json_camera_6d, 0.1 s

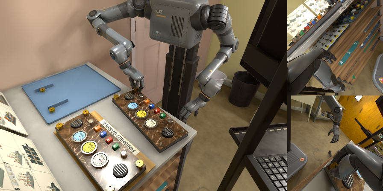R -40 -43 1067, -3 80 59, 88 30 -36, 17, tips 17 28 124, 25 60 124, 6 63 124, -14 43 56. L 263 123 1095, -2 80 60, 91 -23 33, 80, tips 17 2 123, 28 -94 124, 6 -95 125, -17 -96 121. Base. Camera 1533, 1 -80 -60
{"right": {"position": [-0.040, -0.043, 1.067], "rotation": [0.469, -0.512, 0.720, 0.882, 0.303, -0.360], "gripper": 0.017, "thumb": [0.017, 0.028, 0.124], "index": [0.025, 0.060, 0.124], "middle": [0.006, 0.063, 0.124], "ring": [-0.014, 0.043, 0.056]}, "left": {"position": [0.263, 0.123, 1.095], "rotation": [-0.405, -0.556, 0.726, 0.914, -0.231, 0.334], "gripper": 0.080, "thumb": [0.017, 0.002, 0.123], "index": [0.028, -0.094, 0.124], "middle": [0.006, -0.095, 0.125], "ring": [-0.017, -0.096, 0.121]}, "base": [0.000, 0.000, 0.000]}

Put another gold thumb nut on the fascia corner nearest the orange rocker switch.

{"right": {"position": [-0.038, -0.040, 1.065], "rotation": [0.788, -0.349, 0.507, 0.615, 0.480, -0.625], "gripper": 0.002, "thumb": [0.020, 0.060, 0.111], "index": [0.024, 0.046, 0.119], "middle": [0.006, 0.046, 0.116], "ring": [-0.013, 0.043, 0.056]}, "left": {"position": [0.263, 0.124, 1.094], "rotation": [-0.406, -0.556, 0.725, 0.914, -0.232, 0.333], "gripper": 0.080, "thumb": [0.016, 0.001, 0.123], "index": [0.028, -0.094, 0.124], "middle": [0.006, -0.095, 0.125], "ring": [-0.016, -0.095, 0.121]}, "base": [0.000, 0.000, 0.000]}
